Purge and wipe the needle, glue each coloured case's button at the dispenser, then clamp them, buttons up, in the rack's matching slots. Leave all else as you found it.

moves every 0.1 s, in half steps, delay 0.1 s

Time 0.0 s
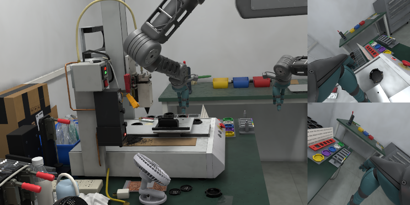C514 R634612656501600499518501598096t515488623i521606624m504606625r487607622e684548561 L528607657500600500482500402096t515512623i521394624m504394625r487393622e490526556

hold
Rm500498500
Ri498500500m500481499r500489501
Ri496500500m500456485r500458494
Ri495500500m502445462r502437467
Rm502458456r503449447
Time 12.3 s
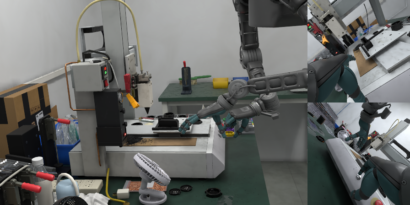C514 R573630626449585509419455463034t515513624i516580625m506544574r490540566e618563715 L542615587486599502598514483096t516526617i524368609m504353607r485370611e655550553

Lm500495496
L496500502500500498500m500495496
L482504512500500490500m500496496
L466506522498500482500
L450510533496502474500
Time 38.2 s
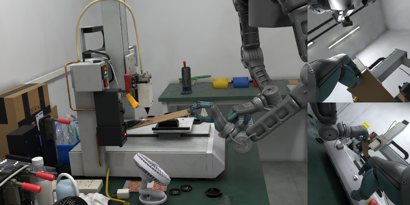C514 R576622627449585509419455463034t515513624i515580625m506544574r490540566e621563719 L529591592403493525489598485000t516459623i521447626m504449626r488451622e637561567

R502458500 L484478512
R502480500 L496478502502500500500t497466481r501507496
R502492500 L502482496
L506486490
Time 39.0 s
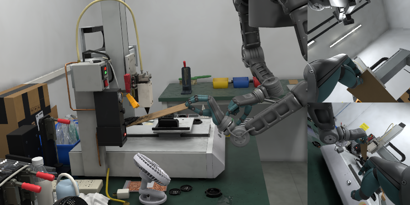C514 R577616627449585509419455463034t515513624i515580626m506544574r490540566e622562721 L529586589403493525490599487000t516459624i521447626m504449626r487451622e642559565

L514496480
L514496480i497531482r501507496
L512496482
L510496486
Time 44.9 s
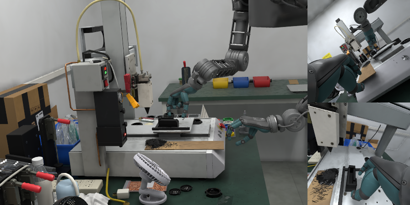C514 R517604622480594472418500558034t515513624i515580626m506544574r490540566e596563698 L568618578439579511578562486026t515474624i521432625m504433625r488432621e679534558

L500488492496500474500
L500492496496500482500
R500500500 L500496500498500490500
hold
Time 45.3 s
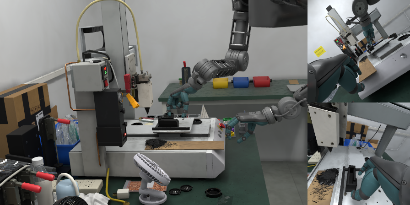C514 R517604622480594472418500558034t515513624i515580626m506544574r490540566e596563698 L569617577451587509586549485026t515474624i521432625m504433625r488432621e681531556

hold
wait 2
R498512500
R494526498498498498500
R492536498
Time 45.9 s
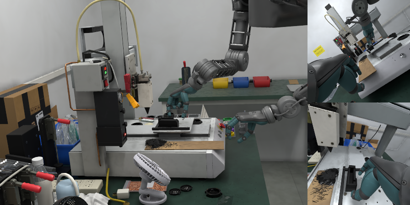C514 R517606622480594472418500558034t515513624i515580626m506544574r490540566e596562698 L569617577451587509586549485026t515474624i521432625m504433625r488432621e681531556

R490536496500498500500e482498504
R490528494500496500500e472496508
R486518492500492500500e468494510
R484508492500490500500
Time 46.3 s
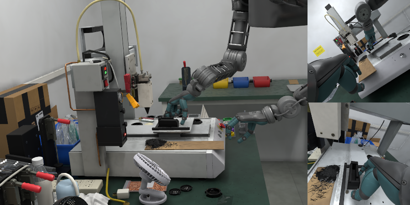C514 R515612621482594471417501556034t515513624i515580626m506544574r490540566e591562699 L569617577451587509586549485026t515474624i521432625m504433625r488432621e681531556

R486504490500488500500
R490500490
R494500490
R496498490
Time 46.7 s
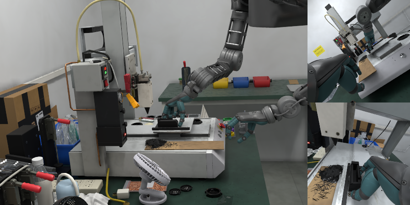C514 R512613619483594471414501550034t515513624i515580626m506544574r490540566e589561698 L569617577451587509586549485026t515474624i521432625m504433625r488432621e681531556

R496498492
hold
R500498496
R508496502
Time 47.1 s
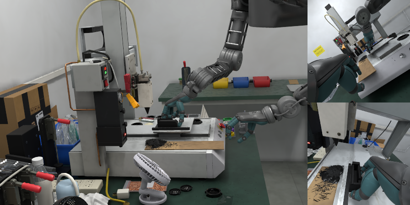C514 R512613618484594471414501551034t515513624i514581625m506544574r490540566e589561698 L569617577451587509586549485026t515474624i521432625m504433625r488432621e681531556

R516492508i502499500
R520480512
R518468514
R512466510i499500500
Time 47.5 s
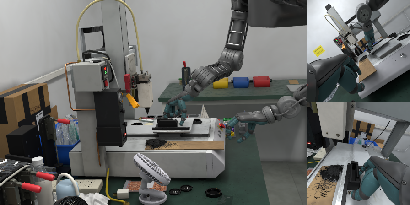C514 R515610620483594470414501550034t515513624i516580625m506544574r490540566e591562701 L569617577451587509586549485026t515474624i521432625m504433625r488432621e681531556

R506474506i499500500
R502486502
hold
R500498500
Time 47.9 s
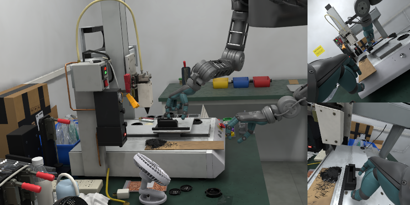C514 R516606621483594470414501550034t515513624i515580625m506544574r490540566e592562702 L569617577451587509586549485026t515474624i521432625m504433625r488432621e681531556

hold
hold
hold
Lt500518500i500487500m500488500r500487501
Lt501528501i500482501m500485502r501482502
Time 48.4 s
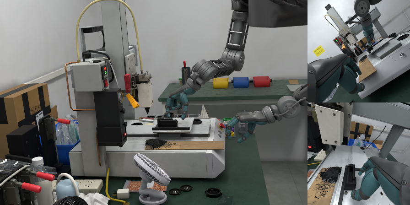C514 R516606621483594470414501550034t515513624i515580625m506544574r490540566e592562702 L569617577451587509586549485031t514477624i521430625m504431625r488429622e681531556

Lt502530500i500482501m500482503r500482502
Lt503528497i501482499m500482502r499482500
Lt502524494i501482498m501481500r499482498
Lt500522492i501482497m501481499r499482497
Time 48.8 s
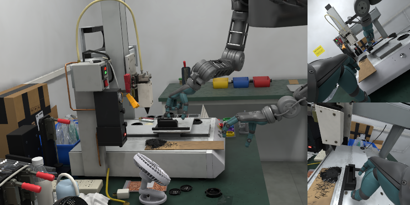C514 R516606621483594470414501550034t515513624i515580625m506544574r490540566e592562702 L569617577451587509586549485094t517514622i522405625m504406628r487404623e681531556

Lt499515493i501482495m500481497r499482495
Li501483494m500481496r499482494
Li502483492m500482494r499483493
Li501486492m500482493r499487494
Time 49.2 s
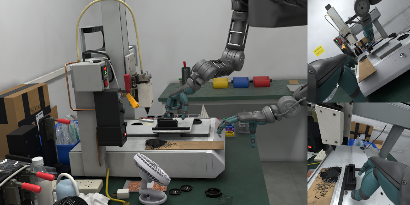C514 R516606621483594470414501550034t515513624i515580625m506544574r490540566e592562702 L569617577451587509586549485096t516528616i523381618m505382624r486381616e681531556

Li501492495m500482492r499490495
Li501493495m500483490r499493497
R500500502 L498500500i501493495m500485490
R504494510 L492500502498500490500i501494495m500488491
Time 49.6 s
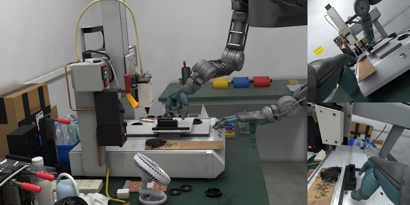C514 R516605621483594470414501550034t515513624i515580625m506544574r490540566e592562702 L569617577451587509586549485096t516528616i524374614m504360612r485370611e681531556

R508486518e502502522 L482500506498500480500i500494495m500492494
R510478528e504502532 L472498508496500470500m500494496
R510474534500500502500 L468500510494500464500i500496497m500495497
R514474536 L464498512494498462500m500496496
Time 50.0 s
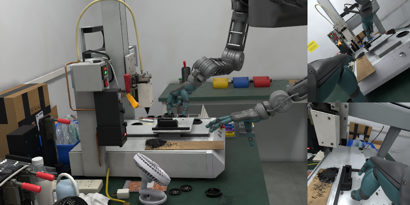C514 R518601626483594470414500550034t515513624i515580625m506544574r490540566e593563707 L565617578469595506593532483096t516529616i524371611m504350605r485370611e678534555

R514476536 L466500512494498462500m500497497
R510480528 L466500512494500462500i500500499
R506486518 L466502510494500464500i500501500
R502492508 L470506508496500468500
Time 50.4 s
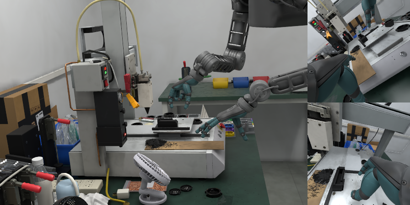C514 R520597632483594470414500550034t515513624i515580625m506544574r490540566e596563713 L559618581495600501598506483096t516529616i524369609m504347602r485370611e668543556

L476514508496500472500
L486524504498500482500
L494532502
L502534502500500498500
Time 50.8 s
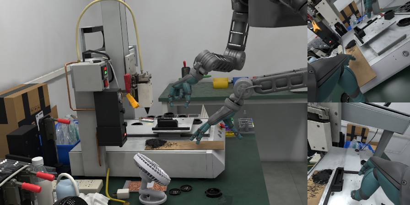C514 R520597632483594470414500550034t515513624i515580625m506544574r490540566e596563713 L556622582508600499598492483096t516529616i524369609m504347602r485370611e660549556

L500526500
R500500500 L498514500
L500510500r501501500
L490508508i500504504
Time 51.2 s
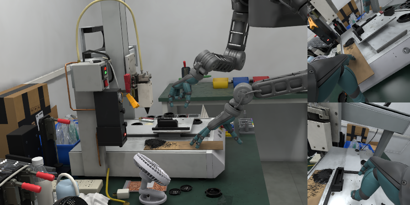C514 R520597632483594470414500550034t515513624i515580625m506544574r490540566e596563713 L555625582507600499598493483096t516529616i524368608m504347602r485369610e659550557

L476506516i500506505
L464506522i500506505r500504502
L460506522
L460506522i501502501r500502502
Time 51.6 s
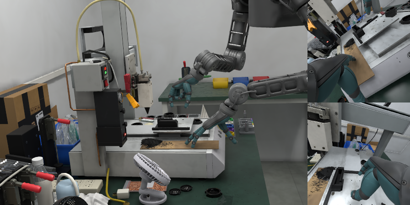C514 R520597632483594470414500550034t515513624i515580625m506544574r490540566e596563713 L549625585506600499598494484096t516529616i524371612m504347602r484372611e654553560

L460508522i501498499r501500501
L462508524i502495496
L462508524i502493494r502498500
L460506524i502494494r502498500
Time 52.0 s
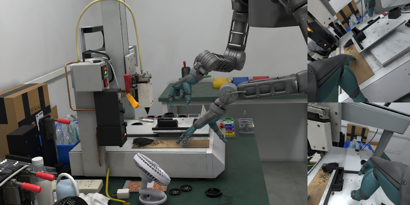C514 R520597632483594470414500550034t515513624i515580625m506544574r490540566e596563713 L541625590506600499598494484096t516529616i525367608m504347602r485369610e647557563

L460504522
L460504520i499502502r500503502
L466504518i499504504r497498497
L478504512
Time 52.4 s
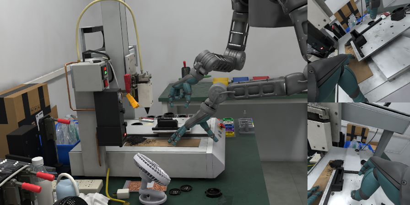C514 R520597632483594470414500550034t515513624i515580625m506544574r490540566e596563713 L532625594507600499598493483096t516529616i525366607m504347602r485367609e639561567

L492500506i499502502r498497497
L500488502i499504503
L502472500i499506505
L500460500i500504503
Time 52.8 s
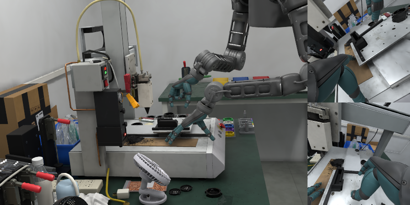C514 R520597632483594470414500550034t515513624i515580625m506544574r490540566e596563713 L532623595508600499598492483096t516529616i524370611m504347602r483364606e638561567

L500454500i500499500
L500460500i500498498
L500470500
L500484498i500498498
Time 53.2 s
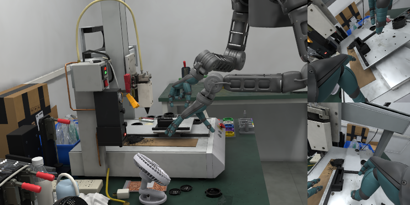C514 R520597632483594470414500550034t515513624i515580625m506544574r490540566e596563713 L532615595508600499598492483096t516529616i524370610m504347602r483364606e638561566

hold
hold
L500500500
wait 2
R498486496496496508500 L512492482506494498500t499472508i497544516m500548523r504541516
R494470494490492514500 L526482462512488498500m500559523
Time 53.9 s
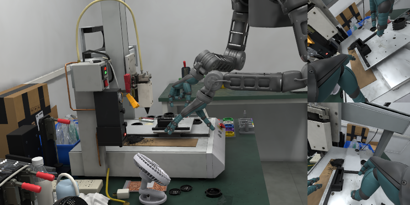C514 R520597632482594470413500550034t515513624i515580625m506544574r490540566e596563713 L532614595508600499598492484096t516528616i524370610m504348603r484365607e639560565

R496460492484486520500 L539474440516484498500t499477507i498537511r503533510e548482477
R498458494480482522500 L543470426518480496500t500487502i499511501r501515501e554476473
R504462496482478520500 L541466412516480496500i500505500m500512500r500512500e552472467
R512470498484476518500 L539464404512480498500m500511500e548468463
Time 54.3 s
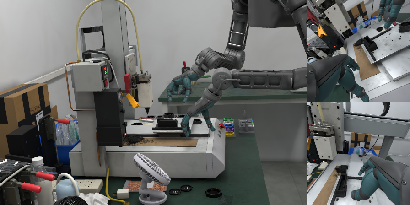C514 R519588630473587458409492541034t515513624i515580625m506544574r490540566e597562722 L540608582510599511599491495075t515499624i521413625m504405625r487408622e649555559

R518480500486474514500 L535466400508482498500m500505500
R522490506490474510500 L533466400506482498500t500497498m500504500r500502500
R522500512492474506500e497480562 L529466398504484498500t500498500i500503500m500503500
R524508514494476504500e497478560 L527468396500486498500t501483500i499511500m500508500
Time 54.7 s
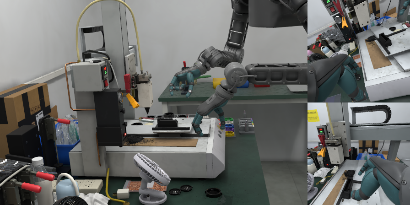C514 R523584630475580446404486525034t515513624i515580625m506544574r490540566e598559734 L546601562509598518599490507065t515494624i521415625m505414625r487415622e657549552

R526516520498476504500 L525470398498486500500t500494500i500503500m500501500
R526520522500478502500 L525470398498486500500t500499500i500497500
R526526526502478500500 L525470398498486500500t499506500
R524528528502478498500 L525470396496486498500
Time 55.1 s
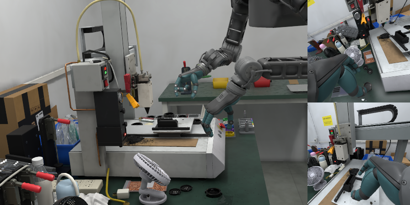C514 R528588634482579441402485509034t515513624i515580625m506544574r490540566e598554745 L551595541507598519598489517056t515488625i521418625m505417625r487415622e661543546

R524532534504478498500 L527470396496486500500
R522534538506480498500 L529470398498486500500
R522536540506482498500 L531470400498486502500
R522538542506482498500 L533468400498486502500
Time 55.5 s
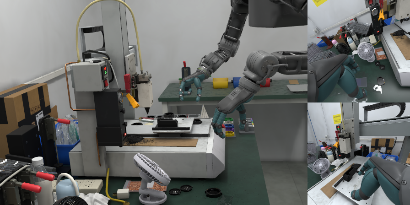C514 R534594641492581442401486494034t515513624i515580625m506544574r490540566e597548755 L557589519506598518596490527060t515491625i521416625m505416625r487415622e663539542

R523542548508480498500 L537468400498486502500
R523542552508480496500 L539470402500484504500
R521544558508482496500e486456544 L543472404502484504500
R523546564510482496500 L549474405502484506500
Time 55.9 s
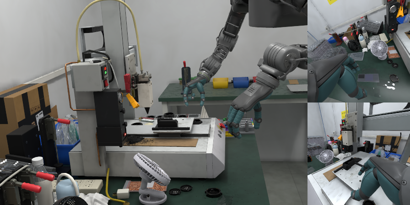C514 R539603651501584446403489480034t515513624i515580625m506544574r490540566e596540764 L564582499501598518593492537060t515491625i521416625m505416625r487415622e665536540

R523548572512482498500 L555476405504482508500
R523548578512482498500 L561480409508480512500
R523550584512480498500 L563486417512482514500
R521548586510482498500 L561492427512484514500
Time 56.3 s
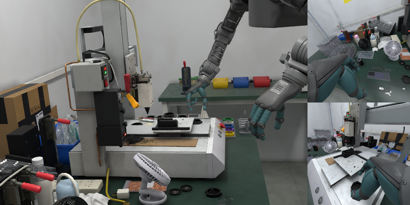C514 R544613666509588453406492467034t515513624i515580625m506544574r490540566e595530772 L575577480492597522588496548060t515491625i521416625m505416625r487415622e666535540

R517536572508486498500 L547498447510486512500
R513524548506490498500 L534500468506490510500
R504512522 L516500484
R500504508
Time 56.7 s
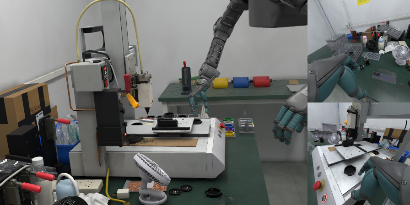C514 R547619679514590459409496458034t515513624i515580625m506544574r490540566e595525775 L583577470482594528584500555060t515491625i521416625m505416625r487415622e665536541

hold
R500500500
hold
hold
R500494500 L500496500
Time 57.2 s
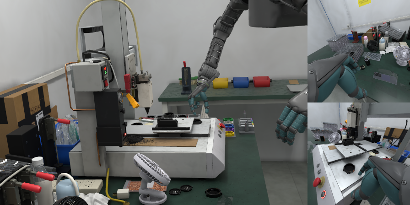C514 R548620680515590459409496458034t515513624i515580625m506544574r490540566e595525775 L583577470482595527584500555060t515491625i521416625m505416625r487415622e665536540

R500482500e494480500 L500482500e498482500
R500464500e494462500 L500466500e498464500
R498452500e496452500 L500452500e498452500
R500452500e500452502 L500452500e500454500
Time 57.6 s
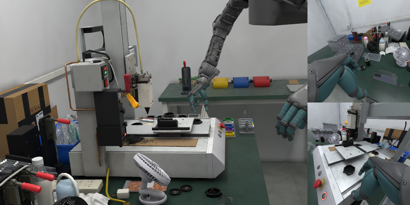C514 R547614680514590459409496458034t515513624i515580625m506544574r490540566e594518776 L583572470482595527584500555060t515491625i521416625m505416625r487415622e665530540

R500456500e500456500 L500454500e500456498
R500468500e500466498 L500468500e498462500
Re500482498 L500484500
R502496500
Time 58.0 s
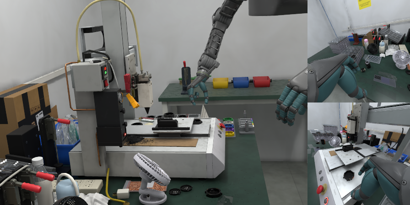C514 R547607680515590459409496458034t515513624i515580625m506544574r490540566e594511775 L583564470482595527584500555060t515491625i521416625m505416625r487415622e665523541

hold
hold
L500500500
B500500499
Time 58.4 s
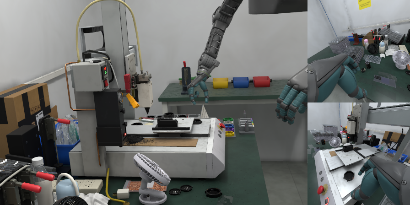C514 R548606680515590459409496458034t515513624i515580625m506544574r490540566e594511776 L583564470482595527584500555060t515491625i521416625m505416625r487415622e665523541

B500502493
B501505482
B503509469
B503512456
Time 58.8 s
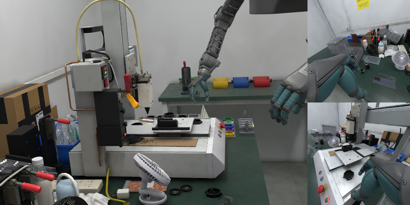C514 R549606681513590459408496462034t515513624i515580625m506544574r490540566e600511775 L575564470484595528586500551060t515491625i521416625m505416625r487415622e660523537

B503515445
B503518436
R498500500 B503521429
B503522424
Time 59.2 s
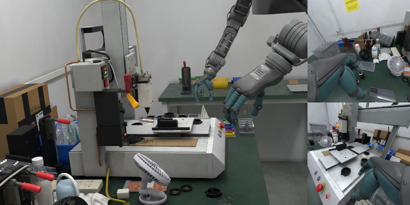C514 R555606687505590457402496479034t515513624i515580625m506544574r490540566e622511770 L544564474489595531594500535060t515491625i521416625m505416625r487415622e640523526

B502523420
B499524418
B498524419
B497523422
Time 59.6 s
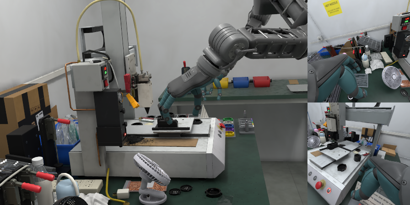C514 R567607692496590457400496502034t515513624i515580625m506544574r490540566e651511758 L508564487496595532599499513060t515491625i521416625m505416625r487415622e612523515

B496521427
B496518433
B496516442
B495512453
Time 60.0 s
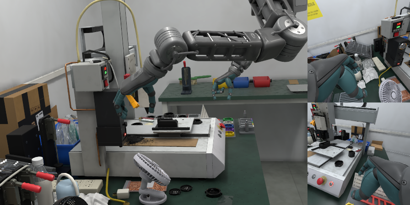C514 R578606694487590459402496521034t515513624i515580625m506544574r490540566e674511742 L480564504503595532600500493060t515491625i521416625m505416625r487415622e588523512

B496509464
B498506477
B499503489
hold
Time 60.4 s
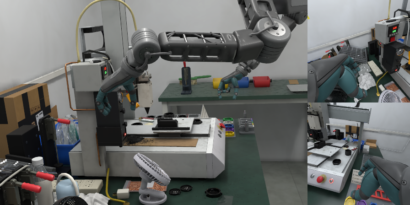C514 R583606694484590460404495528034t515513624i515580625m506544574r490540566e682511735 L472564512505595532599500486060t515491625i521416625m505416625r487415622e580523511

hold
hold
hold
hold
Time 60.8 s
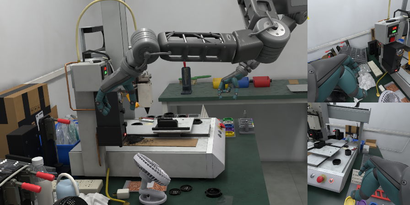C514 R584607694484590460404496528034t515513624i515580625m506544574r490540566e682511735 L472564512505595532599500486060t515491625i521416625m505416625r487415622e580523511

hold
R508522500502492500500t500496500i500505500
R516546498506486498500t500495500
R510570490504484496500
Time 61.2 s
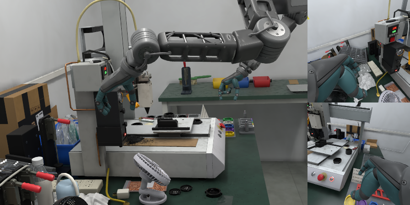C514 R585611694486591461403496524038t515510624i515584625m506544574r490540566e681513734 L472564512505595532599500486060t515491625i521416625m505416625r487415622e580523511

R500584482500486494500t500498500
R490588484496490494500
R490586488
R492590494
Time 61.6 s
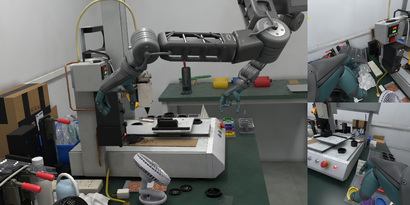C514 R584628691492591459401499516041t515508624i515585625m506544574r490540566e672522731 L472564512505595532599500486060t515491625i521416625m505416625r487415622e580523511

R498592496500500498500
R500574500
R500548502
R502524500
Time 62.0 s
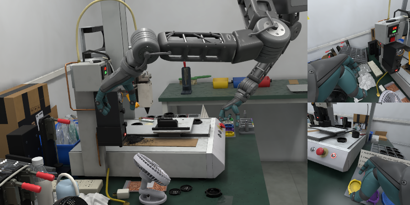C514 R584643690493591458401500516041t515508624i515585625m506544574r490540566e667532723 L472564512505595532599500486060t515491625i521416625m505416625r487415622e580523511

R500508500
hold
hold
hold
R498506502t500502500i500499500
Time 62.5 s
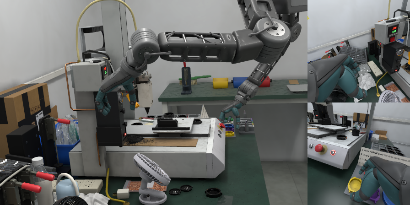C514 R584644690493591459401500516041t515508624i515585625m506544574r490540566e666532722 L472564512505595532599500486060t515491625i521416625m505416625r487415622e580523511

R498512504t500507500i500494500r500500499
R498518506t500501500i500499500r501500500
R500522506t500500501r501500500
R500522504t500498500i500502500r500500501
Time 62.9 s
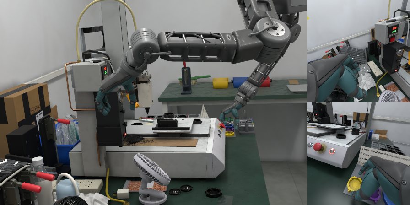C514 R584647691493591459401500516036t515512624i515582625m506544574r490540566e665534721 L472564512505595532599500486060t515491625i521416625m505416625r487415622e580523511

R500520502
R500516502
R500510500
hold
